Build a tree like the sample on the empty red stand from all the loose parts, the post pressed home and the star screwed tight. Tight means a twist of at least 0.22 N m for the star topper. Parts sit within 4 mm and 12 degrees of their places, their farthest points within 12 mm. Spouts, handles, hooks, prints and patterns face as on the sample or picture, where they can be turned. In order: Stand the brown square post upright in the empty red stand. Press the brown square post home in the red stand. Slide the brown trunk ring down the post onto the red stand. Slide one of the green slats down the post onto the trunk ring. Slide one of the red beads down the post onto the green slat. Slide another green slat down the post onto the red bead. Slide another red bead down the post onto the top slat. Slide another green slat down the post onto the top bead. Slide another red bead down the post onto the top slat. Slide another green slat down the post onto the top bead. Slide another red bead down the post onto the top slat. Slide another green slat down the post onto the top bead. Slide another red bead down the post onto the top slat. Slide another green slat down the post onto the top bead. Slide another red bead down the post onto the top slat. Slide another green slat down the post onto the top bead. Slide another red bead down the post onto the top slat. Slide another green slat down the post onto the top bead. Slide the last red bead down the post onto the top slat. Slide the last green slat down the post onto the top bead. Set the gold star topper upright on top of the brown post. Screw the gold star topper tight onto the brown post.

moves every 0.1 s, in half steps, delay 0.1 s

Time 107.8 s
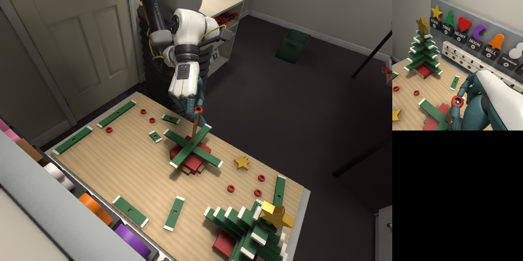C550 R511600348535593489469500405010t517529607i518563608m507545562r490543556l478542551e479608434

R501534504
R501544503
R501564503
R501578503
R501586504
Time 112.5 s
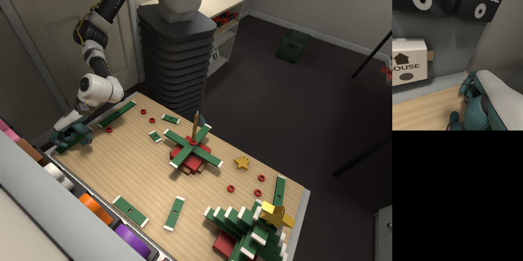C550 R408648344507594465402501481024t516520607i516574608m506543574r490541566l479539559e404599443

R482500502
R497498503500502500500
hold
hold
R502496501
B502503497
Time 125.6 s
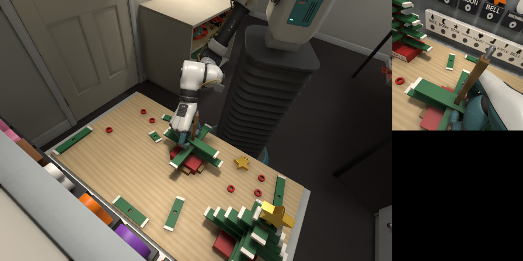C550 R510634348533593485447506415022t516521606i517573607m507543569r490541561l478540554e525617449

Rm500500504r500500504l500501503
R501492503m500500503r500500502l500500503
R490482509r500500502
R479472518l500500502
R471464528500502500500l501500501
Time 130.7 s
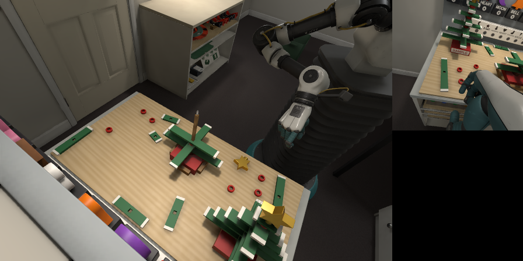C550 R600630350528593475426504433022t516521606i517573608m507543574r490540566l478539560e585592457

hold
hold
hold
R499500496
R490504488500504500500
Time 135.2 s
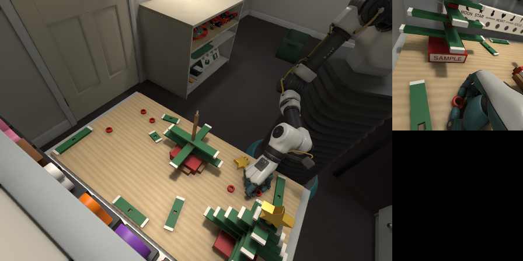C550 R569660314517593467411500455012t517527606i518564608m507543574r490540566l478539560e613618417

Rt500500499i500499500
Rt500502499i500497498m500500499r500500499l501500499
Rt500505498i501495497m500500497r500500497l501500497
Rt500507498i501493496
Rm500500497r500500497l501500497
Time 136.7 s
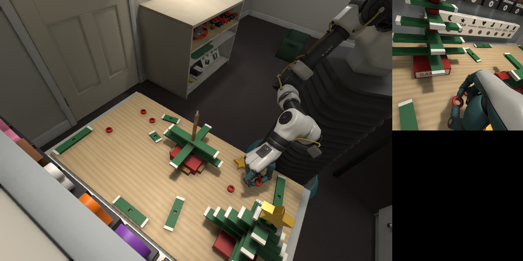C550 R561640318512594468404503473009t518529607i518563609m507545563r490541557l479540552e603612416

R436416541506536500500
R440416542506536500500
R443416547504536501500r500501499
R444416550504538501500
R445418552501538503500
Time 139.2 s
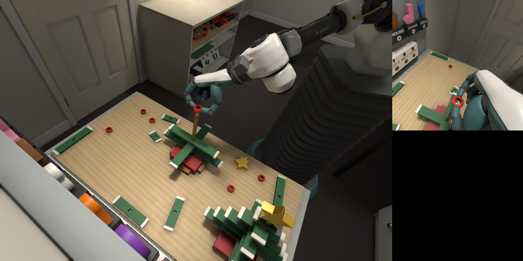C550 R510599348480593469417500555010t518529607i518563609m507545562r490543556l478541551e577584416

R504526501
R504532501
R504544501
R502570501
R502592501
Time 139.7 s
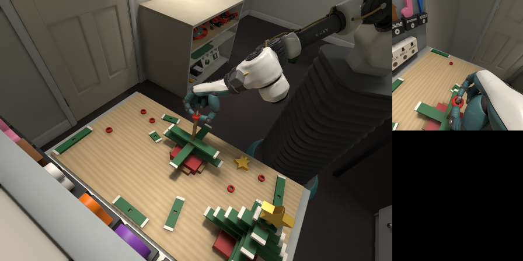C550 R510609348480593469417500555010t518529607i518563609m507545562r490543556l478541551e579588417

R502604501
R504600501
R504570501
R504536501
R501508503
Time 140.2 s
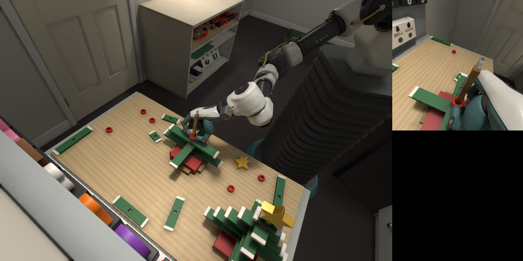C550 R510631347480593469417500555010t518529607i518563609m507545562r490543556l478541551e586596417

hold
R502496501
hold
hold
hold
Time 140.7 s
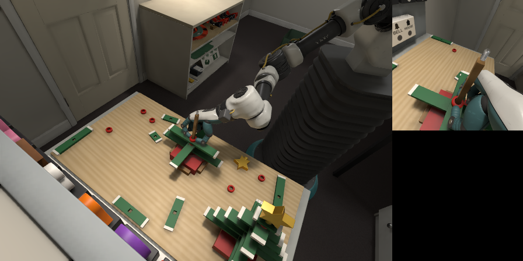C550 R510632348479593469417500555010t518529607i518563609m507545562r490543556l478541551e586597417

Rt500503499i501495498
Rt499500500i500499500
Rt500498500i500502500
Rt500495500i500504500
Rt499490499i499512499m500499503r500499502l500499501
Rt499491500m500499506r500497503l501497503
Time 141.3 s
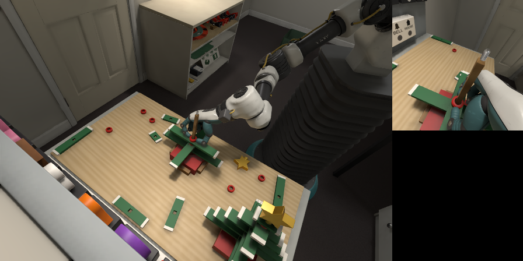C550 R510632348479593469417500555018t517523607i518569609m507545563r490542556l478541551e586597417

Rt499496500i498506499r500498506l501498505
Ri499501499m499500506r500499504
R503494503m499500505l500500502
Ri500499500m500499505r500500502l500500502
R507488511r500500502
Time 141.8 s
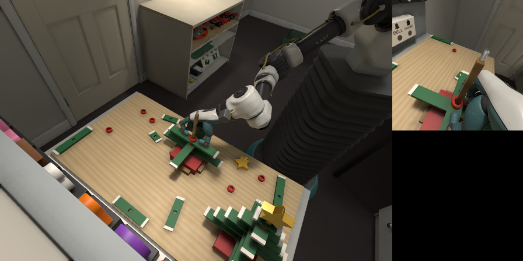C550 R510632348479593469417500555025t516519607i516574608m506544573r490540562l478539556e586597417

R517478523r500500502
R532470529r500500502l501500502
R551470523502498501500r500500502
R570482502504496501500r500500502
R587500476504496501500l500500501
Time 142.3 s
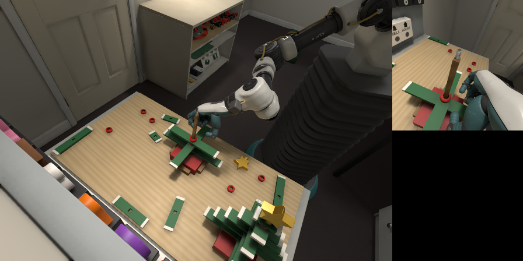C550 R519627352479593470416499554024t516520607i516574608m506543574r490540565l479539559e582594427

R597516454503494499500
R598522446501494498500
R596524445500494500500
R597526448498494499500
R597524450499494497500
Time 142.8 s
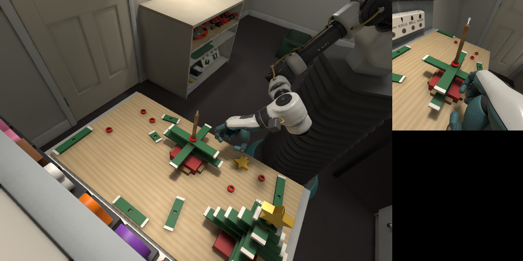C550 R543633340481593469413499550024t516520607i516574608m506543574r490540566l479539560e601610416

R597522450499494497500
R597522450500494500500
R599522450500492500500
R599522450
R597522450499494497500
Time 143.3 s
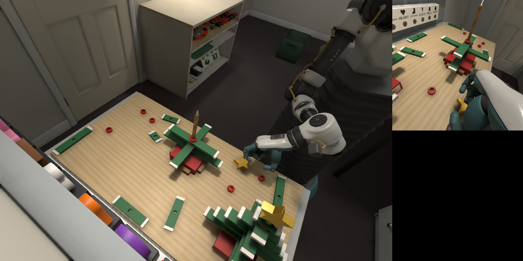C550 R568639327483593468411500545024t516520607i516574608m506543574r490540566l479539560e624618404

R596526452501492498500
R591528454500492500500
R578530460500494500500
R554530468500494500500
R530520481
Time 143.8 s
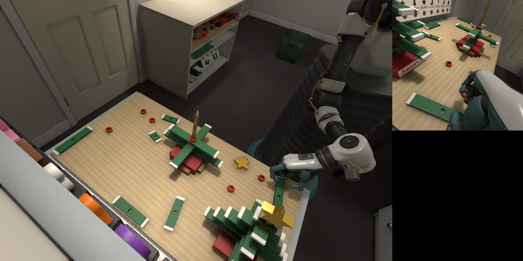C550 R589647316486594468408500540024t516520607i516574608m506543574r490540566l479539560e642619397

R513510492
hold
hold
hold
R495510496
R487524489
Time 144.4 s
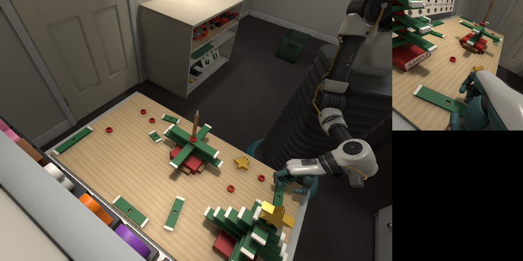C550 R590649315486594468408500539024t516520607i516574608m506543574r490540566l479539560e643619396

R484538486
R488540487
R494534494
R499524497
R502512501
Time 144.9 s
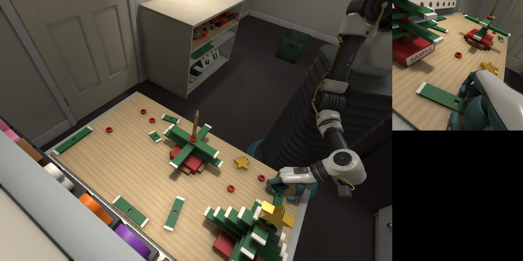C550 R587658312486594468408500540024t516520607i516574608m506543574r490540566l479539560e641618394

hold
hold
Rt501504500i501495500
hold
Rt501505500i501495500
Ri500495500
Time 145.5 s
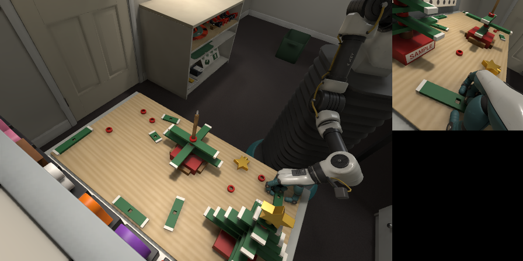C550 R587660312486594468408500540018t517523607i517569608m506543574r490540566l479539560e641618394

Ri500495500
Rt500502500i500495500
Rt499500499i500498499
Rt500505497i501495497m500500498r500501498l500501498
Rt501510496i502491495m500500497r500500497l501500497
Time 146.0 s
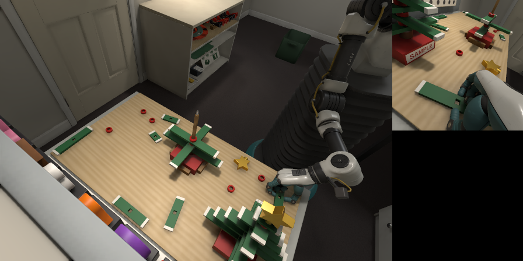C550 R587660312486594468408500540014t517525607i517565608m506543574r490540566l479539560e641618394

Rt501510496i502490495m500500497r500500497l501500497
Rt501512496i502487495m500500497r500500497l501501497
R501494503m500500497r500500497l501501497
R501490503m500500497r500500497
R501480503m500500497r500500497l500500498
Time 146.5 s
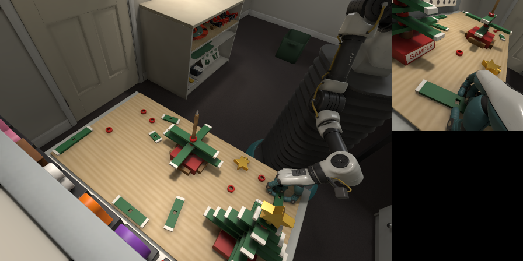C550 R587660312486594468408500539013t518526607i517565608m507543569r490540561l479540555e641618394

R501462503
R491438514500502500500m500500497r500501497l500500498
R477420528498504499500
R460414545498506499500
R447414553500508500500m500501498r499501499l500501499
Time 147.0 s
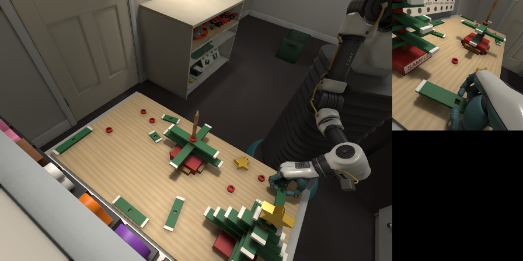C550 R584647315486593467409501541013t518526607i517565608m507543565r490541557l479540552e637618397

R436420554503508499500
R432422548501508498500
R425422543500508500500m500501499r500502499l500501500
R423422538
R421424535502506501500
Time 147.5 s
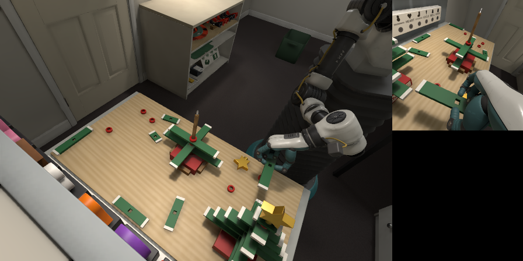C550 R566627327484594468412501547013t518526607i517565608m507545563r490543556l478542551e617615401

R419424535502506501500
R420424533501506503500
R420426533499506502500
R420426533499506502500
R418426534
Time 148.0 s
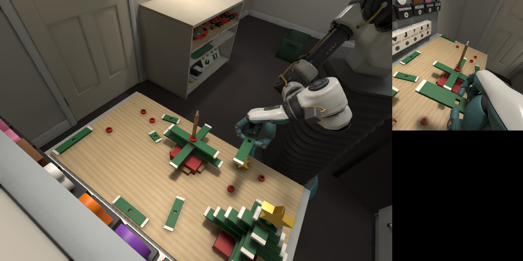C550 R545609335482594470414500551014t518526607i517565608m507545562r490543556l478542551e596602405

R414430533501504503500
R411438534501504503500
R409454533500504500500
R407468533500504500500
R424486528
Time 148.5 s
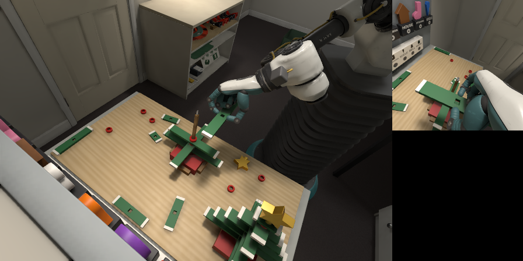C550 R521596343481594471416500554014t518526607i517565608m507545562r490543556l478542551e581587410

R446494521499502502500
R473498509
hold
hold
R504496501
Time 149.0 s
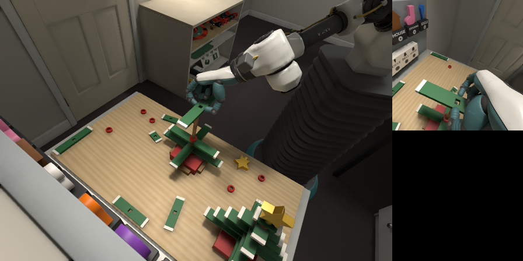C550 R511595346480594471417500555013t518526607i517565608m507545562r490543556l478542551e578584411

hold
R501502504
R495512509499498497500
R492520510
R497522509501498498500
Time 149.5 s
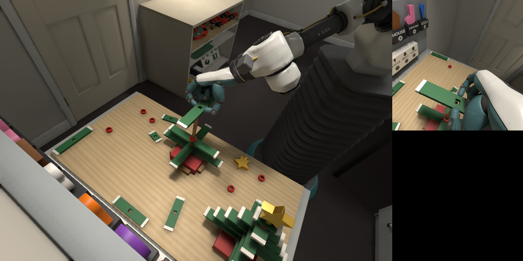C550 R510597347481594470416501554013t518526607i517565608m507545562r490543556l478542551e577584414

R501522504
R504522501
R504528501
R504538501
R502554501
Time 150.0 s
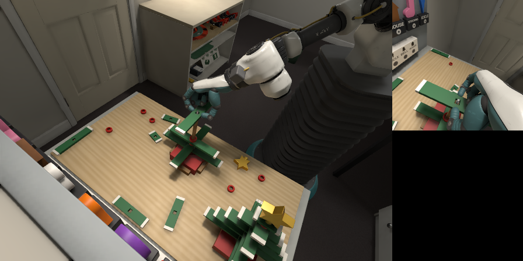C550 R510605348482594471416501554014t518526607i517565608m507545562r490543556l478542551e578586416

R502572501
R504586501
R504590501
R504576501
R502546501
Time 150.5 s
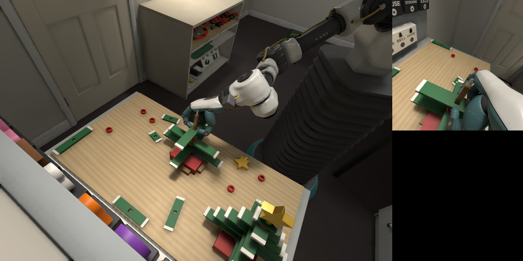C550 R510625348482594471416501554013t518526607i517565608m507545562r490543556l478542551e584594416

R501518503
R504504501
hold
hold
hold
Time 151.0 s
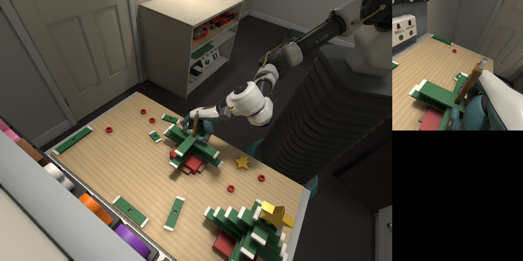C550 R510630348482594471416501554013t518526607i517565608m507545562r490543556l478542551e585595416

Rt499506498i501493497
Rt499500500i500499500
Rt500498500i500502500
R501496503t500495501i500504500
Rt499493499i499508499m500499503r500499502l500499501
Rt499495499m500499506r500496504l500500503
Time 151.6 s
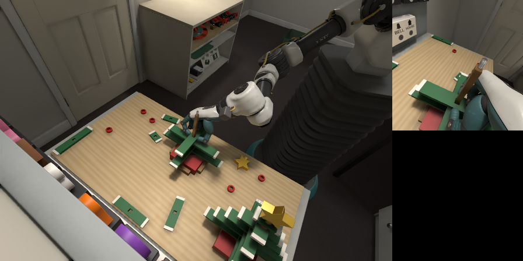C550 R510630348482594471416501554019t518523608i517568609m507545562r490543556l478542551e585595416

Rt499499499i499503499r500499505l500499504
Rm500500506r500499503
R504494501t500502500m500500506r500501504l501498505
Rl501498503
R507488509m500500503r500501503l501499503
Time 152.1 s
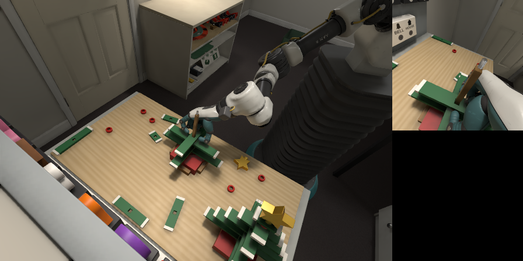C550 R510630348482594471416501554023t516521607i517573608m507544572r490541562l478540557e585595417

R514476520r500500502
R525464526499500502500
R537460526499502504500r500499501l500500501
R557470508495502507500r500499501
R578488479493504512500
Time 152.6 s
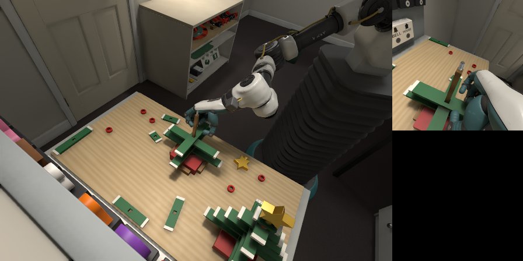C550 R515623353479593470416499555022t517522607i517573608m506544574r490541565l479539560e580591428

R588512457491504514500
R591530448490504509500
R585544448492504505500
R580550450496502501500
R575550444497500497500
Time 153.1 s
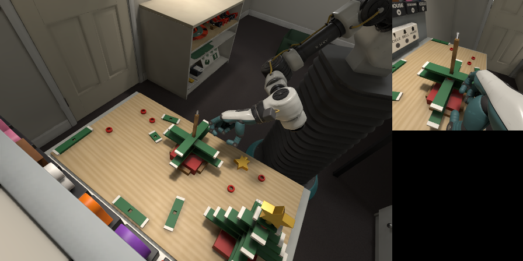C550 R536629342471589464418497558022t517522607i517573608m506544574r490540566l479539560e599609417

R569546438500500494500
R555546429503498492500
R538550424507496492500
R519548435509496493500
R505540455506496494500
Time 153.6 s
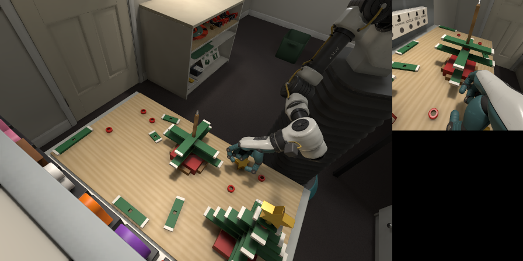C550 R550643325477592467417500556022t517522607i517573608m506544574r490540566l479539560e615612398

R500524477503496497500
R500510494501498498500
hold
hold
hold
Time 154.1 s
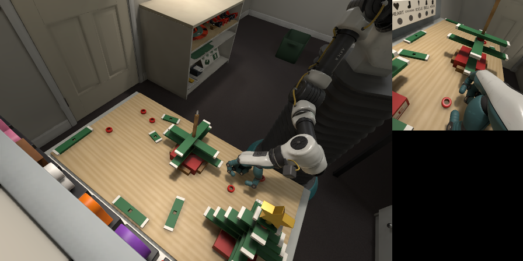C550 R550648320480593469416500555022t517522607i517573608m506544574r490540566l479539560e617611394

R494512494
R485528484
R480538480
R481540482
R488534491
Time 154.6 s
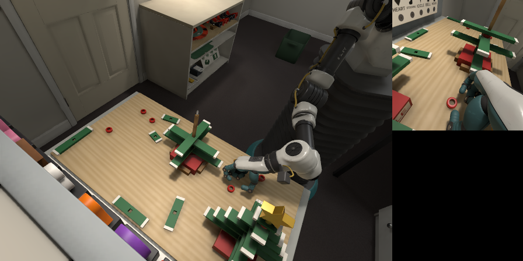C550 R547654317480593469416500555022t517522607i517573608m506544574r490540566l479539560e617608389

R496524501
R501512504
hold
hold
hold
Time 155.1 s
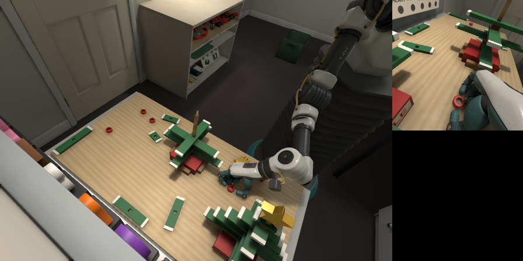C550 R545659316480593469416500555022t517522607i517573608m506544574r490540566l479539560e617607387

Rt501505500i501495500
hold
Ri501495500
Ri500495500
Ri500495500
Rt500502499i500495500
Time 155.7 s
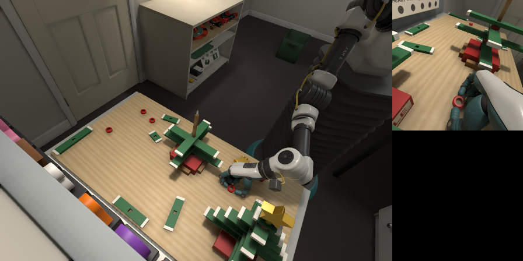C550 R545659316480593469416500555013t518527607i518565608m507544574r490540566l479539560e617607387

Rt500503499i501495500
Rt500501499i500499499
Rt500503499i501497498m500500498r500500498l500500498
Rt500506497i501494496m500500497r500500497l501500497
Rt500506498i501493497m500500497r500500497
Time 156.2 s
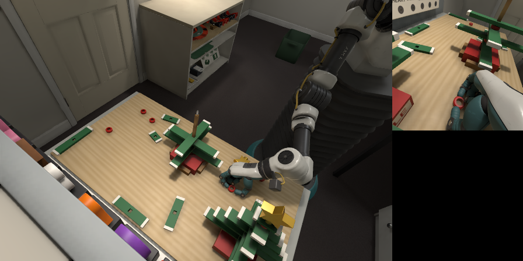C550 R545659316480593469416500555010t518529606i518563607m507544572r490540564l479539558e617607387

R502494501t500507498i501491497m500500497r500500497l501501497
R503486499m500500497r500500497
R504472495m500500497r500500497l500500498
R503448492m500500497r500500497l500500498
R501422498501500503500
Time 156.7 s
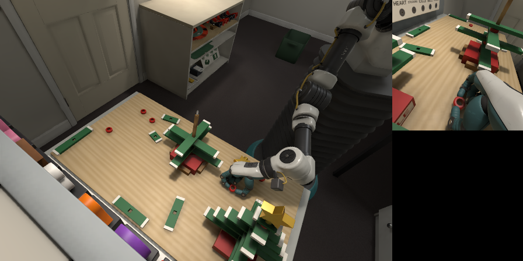C550 R546655315480593469416500555010t518529607i518563608m507544568r490540560l479540554e616607387

R502402513502498501500t501507496m500500497r500501497l500501498
R506392530501496498500
R497398550501496496500i502491495m500500497l500501498
R476412566502498494500m500501498r499501499
R455428577504502495500
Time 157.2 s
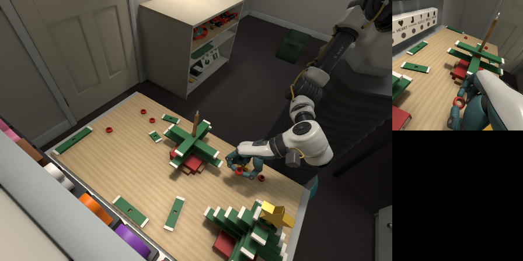C550 R544631324482593469415501553010t519529607i518563608m507544563r490541557l478541551e608607396

R445436582507504498500
R443438582509504499500t499505497i501493496r500502499l500501499
R444432580509502499500t499503498i501495497
R444428573t499502499i501495498r500501500l500500501
R439426569m500500501r500499501
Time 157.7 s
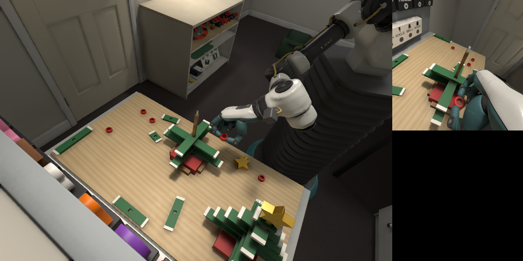C550 R529615344483595475416499555010t518529607i518563608m507545563r490543556l478542551e588598413

R439422552r500499502
R439416529495500502500m500499502l501500501
R448420509490502505500
R463434497490502505500
R480456497494500504500
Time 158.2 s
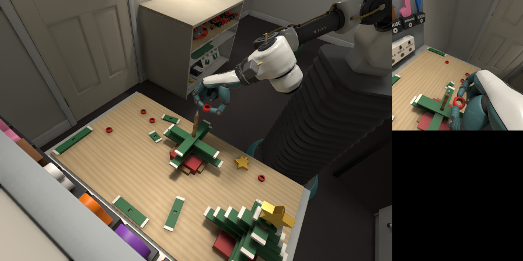C550 R514597350480593470417500556010t518529607i518563608m507544565r490542558l478541552e575581421

R492478497
R500492500499500502500
hold
hold
R491498495
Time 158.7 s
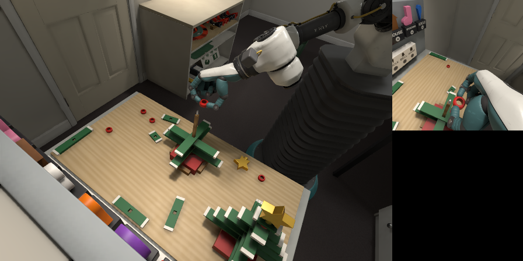C550 R513595350480593469417500555010t518529607i518563608m507544565r490542558l478541552e575581420

R483502488
R485510484
R490516488
R496518494
R500520500
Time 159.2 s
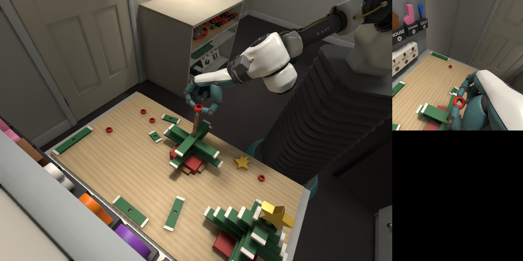C550 R509598347480593469417500555010t518529607i518563608m507544565r490542558l478541552e578584414

R503520503
R503524503
R504532501
R502544501
R502560501
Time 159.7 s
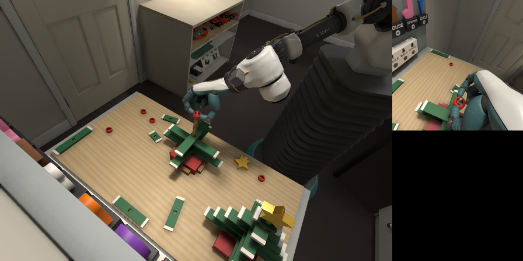C550 R509607347480593469417500555010t518529607i518563608m507544565r490542558l478541552e579587415

R502572501
R503578503
R504576501
R504554501
R502530501
